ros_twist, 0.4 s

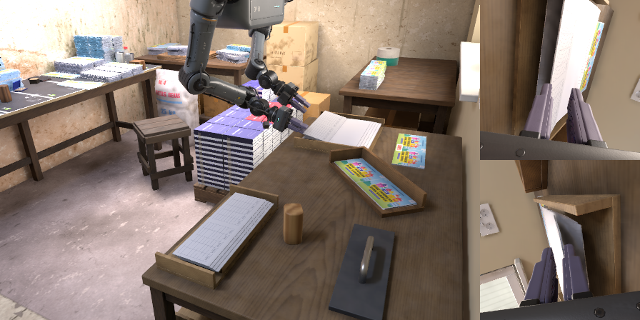R 237 44 64, 94 14 -31, -31 -5 -95, 13. L 167 186 103, 85 13 -52, 51 8 86, 22. Base. Camera 904 -1268 619, -55 72 -43, 80 60 -3

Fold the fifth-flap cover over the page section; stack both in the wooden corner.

right_twist: {linear: {x: -0.015, y: -0.005, z: -0.012}, angular: {x: -0.08, y: 0.53, z: 0.00}}
right_gripper: {position: 0.013}
left_twist: {linear: {x: 0.032, y: 0.002, z: -0.081}, angular: {x: 0.01, y: -0.14, z: 0.00}}
left_gripper: {position: 0.022}
cmd_vel: {linear: {x: 0.000, y: 0.000}, angular: {z: 0.000}}
